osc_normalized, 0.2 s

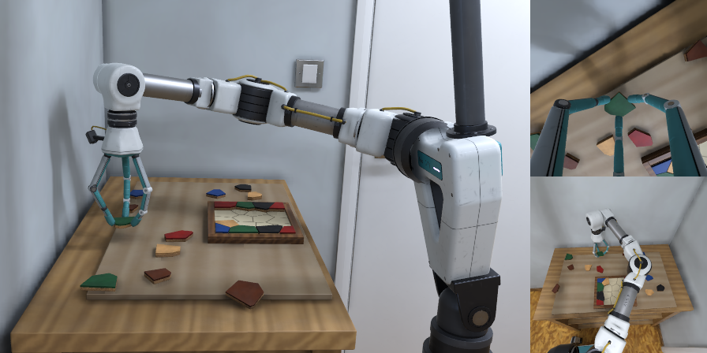R 704 -189 56, 0 0 -100, -88 -48 0, 39, tips 0 -25 199, 23 13 199, -23 14 200. Base. Camera 550 1040 476, -12 -96 -25, -99 11 4

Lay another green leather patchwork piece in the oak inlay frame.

[-0.271, -0.104, 0.060, 0.000, -0.010, -0.371, 0.73, 0.000, 0.000, 0.000, 0.000, 0.000, 0.000, 0.000, 0.000, 0.000, 0.000, 0.000, 0.000]
